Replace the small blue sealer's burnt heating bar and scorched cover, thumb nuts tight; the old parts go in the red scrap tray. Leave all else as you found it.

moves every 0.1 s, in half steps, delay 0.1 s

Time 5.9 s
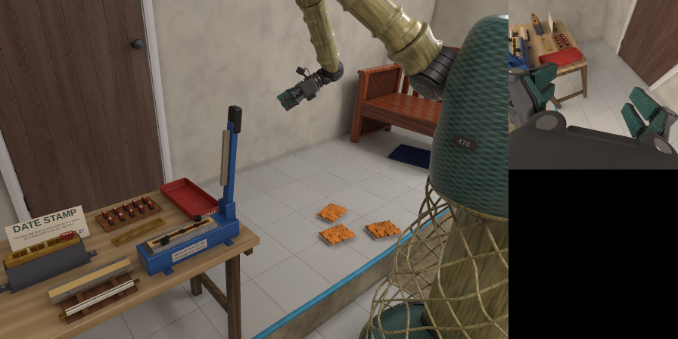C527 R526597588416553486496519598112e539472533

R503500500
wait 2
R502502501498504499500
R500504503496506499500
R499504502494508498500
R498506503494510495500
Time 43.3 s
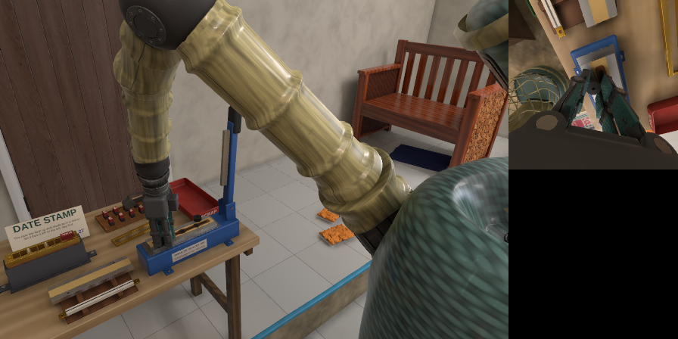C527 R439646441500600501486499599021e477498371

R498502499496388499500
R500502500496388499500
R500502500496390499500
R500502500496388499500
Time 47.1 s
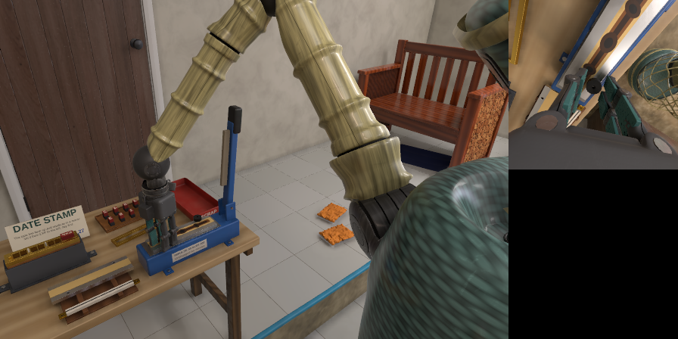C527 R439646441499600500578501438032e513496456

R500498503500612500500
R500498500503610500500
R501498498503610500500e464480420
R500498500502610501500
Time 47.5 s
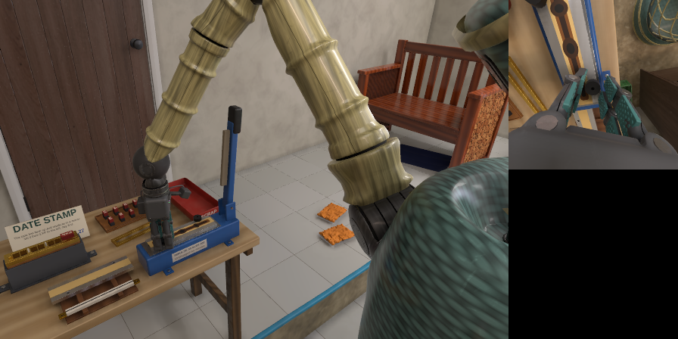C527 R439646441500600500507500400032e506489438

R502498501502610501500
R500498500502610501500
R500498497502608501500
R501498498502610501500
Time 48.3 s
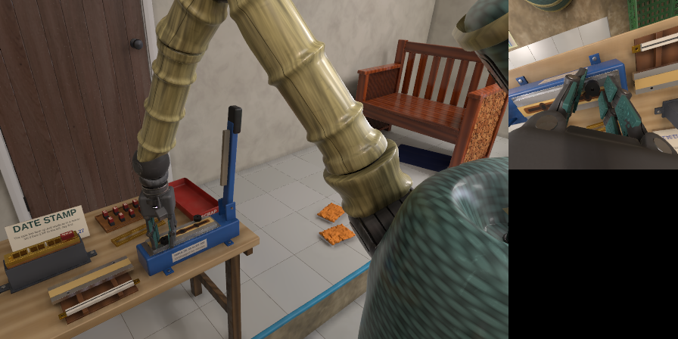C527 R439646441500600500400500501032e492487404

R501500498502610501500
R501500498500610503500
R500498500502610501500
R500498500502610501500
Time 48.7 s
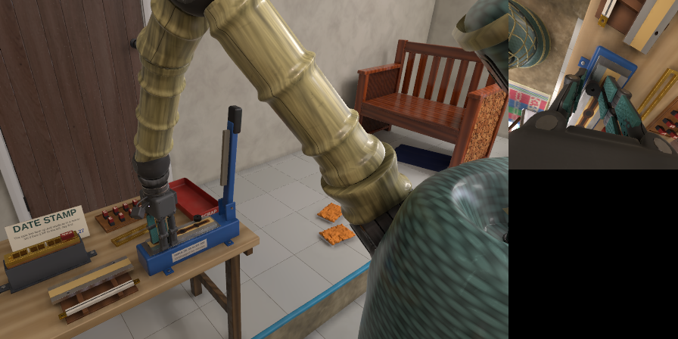C527 R439646441500600500433500575032e484491387

R501498498502610501500
R501498498502610501500
R500498500502606501500
R500500500502596501500
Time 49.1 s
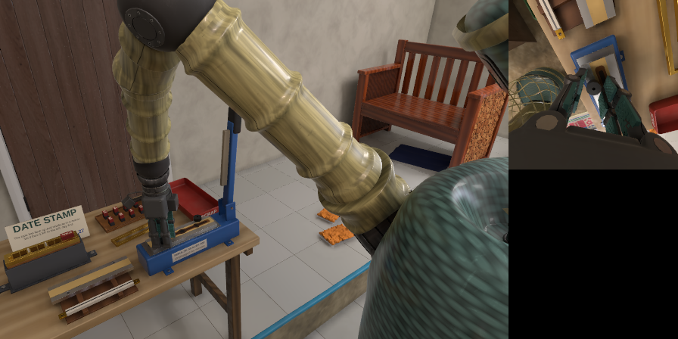C527 R439646441500600500510500599032e476500368

R501500498502576501500
R501500498500544500500
hold
R502500501500502500500
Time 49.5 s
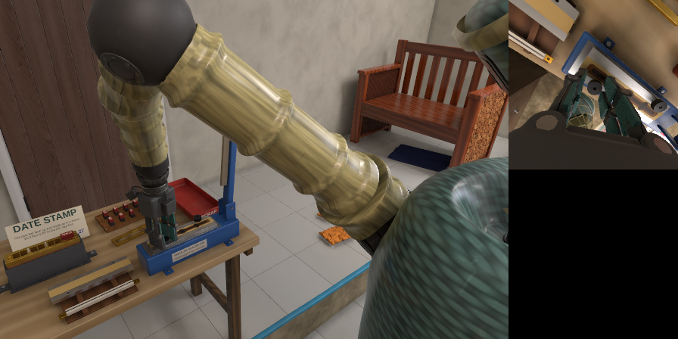C527 R439646441500600500554500584032e471508358

hold
R500500500500498500482
hold
R500500500500490500500
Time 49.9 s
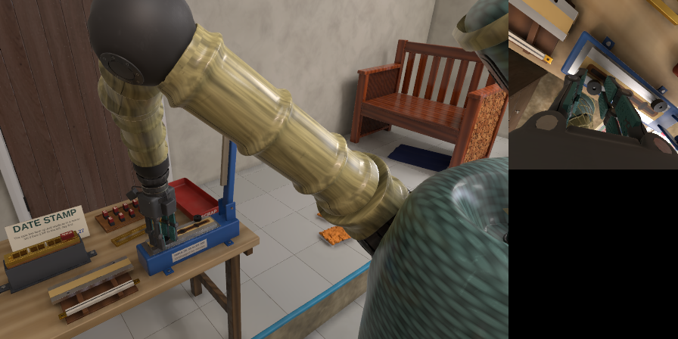C527 R439646441500600500553500585032e471508358

R500500500500456500500
R503498500500422500500
R501498498497402500500
R501498498497392498500
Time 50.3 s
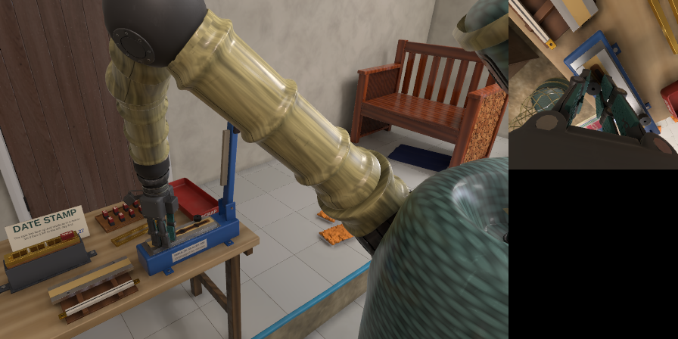C527 R439646441500600501516499599021e474504363

R500498500497390498500
R500500500496390499492
R500500500496390499500
R500500500497390498500
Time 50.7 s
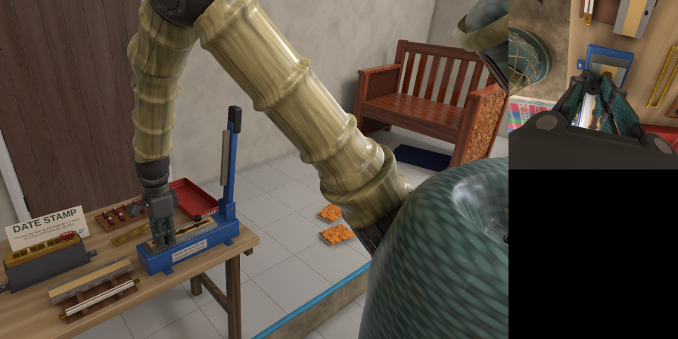C527 R439646441500600500439500579021e481494380

R500500500498388499500
R500500500497390498500
R500500500497390498500
R500500500497390498500
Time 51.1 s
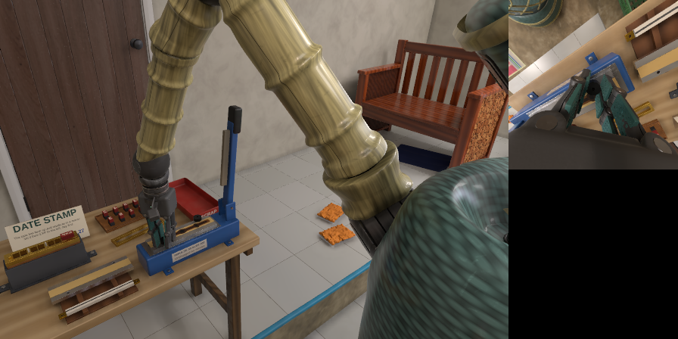C527 R439646441500600501400500508020e489488398

R500502500497390498500
R500502500497390498500
R500502500498390499500
R500502500498392499500e537504589
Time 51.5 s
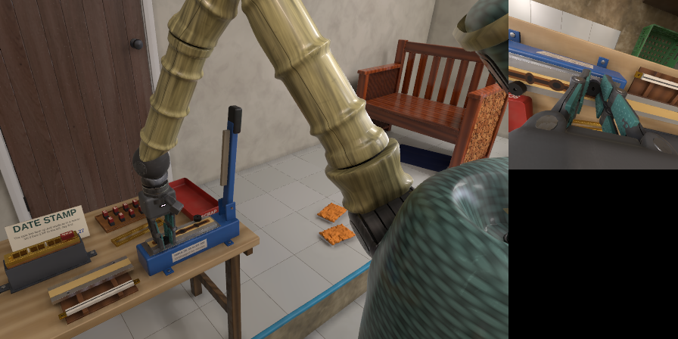C527 R439646441500600501427501431020e496486414

R500500500497392498500
R500500500497390498500
R500500500497388498500
R500500500496390499500
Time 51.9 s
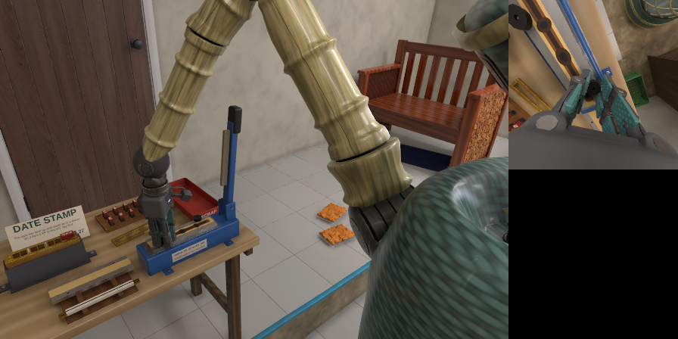C527 R439645441500600501501501400020e504487432

R500500500496390499500
R500498500496390499500
R500498500497390498500
R500498500497392498500
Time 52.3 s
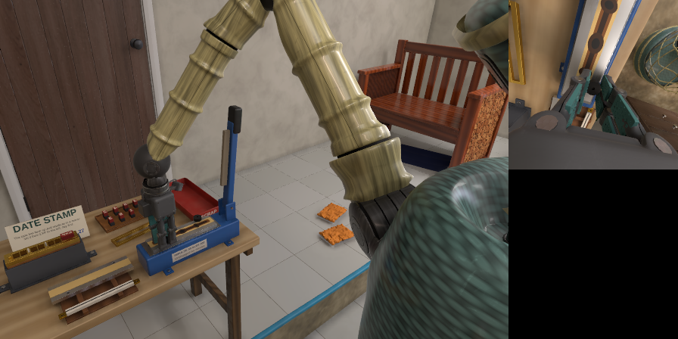C527 R439645441500600501575501433020e512492450

R500498500498406499500e535546585
R500498500498422499500
R500498500498456499500
R500498500498486499500
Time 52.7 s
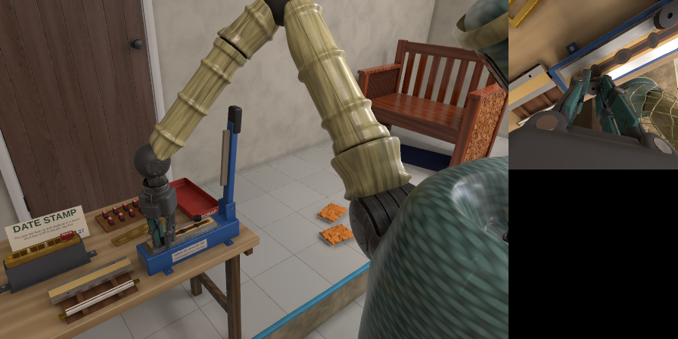C527 R439645442500600500600500492020e519501467

hold
hold
R500496500
R500492500
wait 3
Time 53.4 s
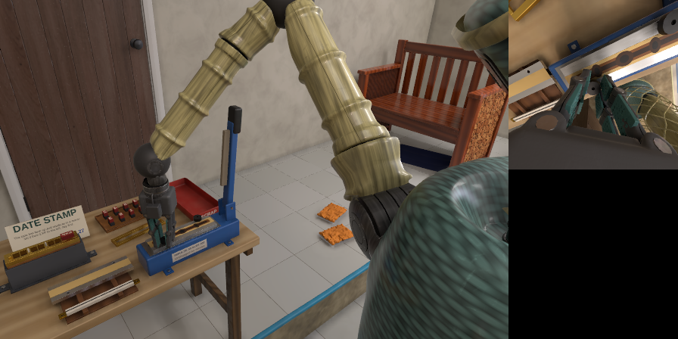C527 R439645442500600500600500494020e520503469

R498498496500504500512
R497504493500512500500
R497506493500544500500
R500504497501580498500
R503498500503600500500e467458422
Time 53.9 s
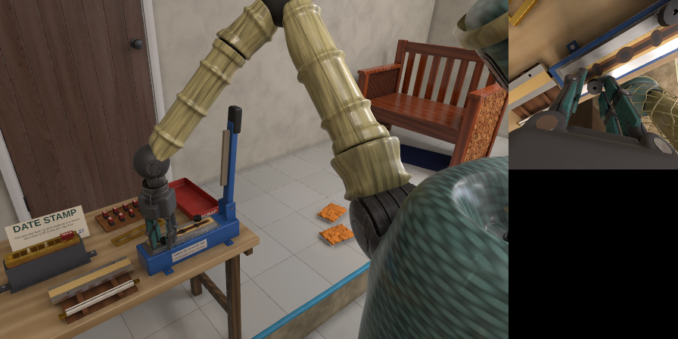C527 R439646441500600500598500480032e517501465

R502498501502610501500
R502498501502610501500
R502498501502610501500
R501498498502612501500
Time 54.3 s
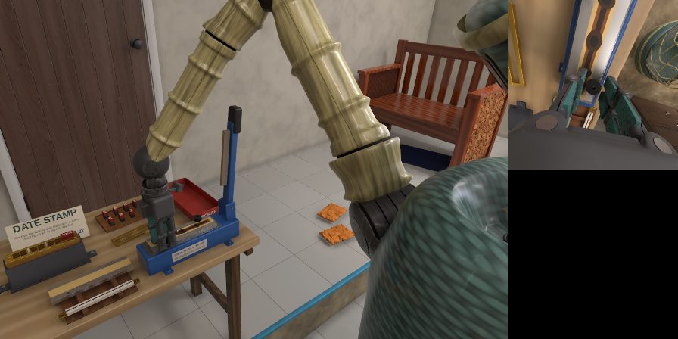C527 R439646441500600500556500417032e510492448

R501498498500610500500
R500498500500610500500
R500498500502608501500
R500498500503610500500e468492425
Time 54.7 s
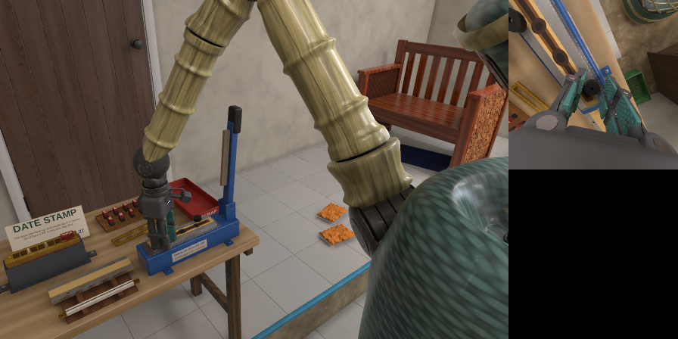C527 R439646441500600500476500403032e502487429

R501498498502610501500
R502498501502608501500
R500498500502608501500
R500498500502610501500
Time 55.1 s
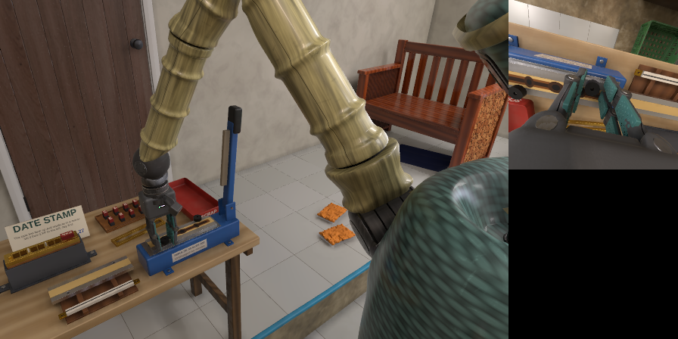C527 R439646441500600500412500452032e495486413

R501498498502610501500
R501498498502610501500
R501500498502610501500
R500500500502610501500
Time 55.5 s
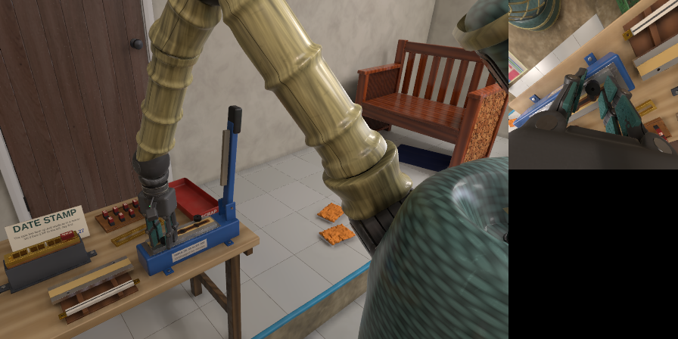C527 R439646441500600500405500532032e488489395

R500498500502610501500e466528424
R500498500502610501500
R501498498500610503500
R500498497502610501500
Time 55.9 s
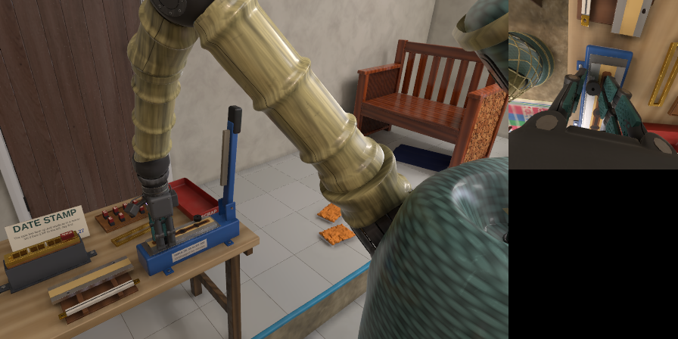C527 R439646441500600500460500592032e480495378

R500498500502606501500
R500500500502594501500
R501500498502576501500
R501500498500544500500
